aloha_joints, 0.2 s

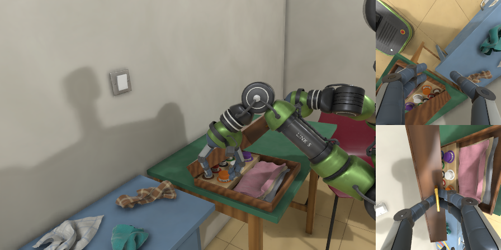R joints -67 -18 136 -77 -70 -120, 390 0 1030, 75 1 -66, -66 0 -75, 1, tips 0 -11 145, 12 7 146, -12 7 146. L joints 8 -11 143 -16 -86 -156, 421 296 981, 17 -1 -98, 80 59 13, 45, tips 0 31 146, 12 -30 147, -12 -30 147. Torso joints 624. Base. Camera 74 821 1357, 61 -72 -34, -78 -62 -10
[0.146, -0.188, 2.493, -0.275, -1.504, -2.716, 0.35, 0.000, 0.031, 0.146, 0.012, -0.030, 0.147, -0.012, -0.030, 0.147, -1.167, -0.321, 2.375, -1.353, -1.219, -2.094, 0.01, 0.000, -0.011, 0.145, 0.012, 0.007, 0.146, -0.012, 0.007, 0.146, 0.624, 0.000, 0.000, 0.000]

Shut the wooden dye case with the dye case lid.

[0.146, -0.190, 2.494, -0.276, -1.503, -2.716, 0.36, 0.000, 0.031, 0.146, 0.012, -0.031, 0.147, -0.012, -0.031, 0.147, -1.261, -0.370, 2.309, -1.496, -1.270, -1.947, 0.00, 0.000, -0.001, 0.141, 0.012, -0.005, 0.141, -0.012, -0.002, 0.142, 0.625, 0.000, 0.000, 0.000]
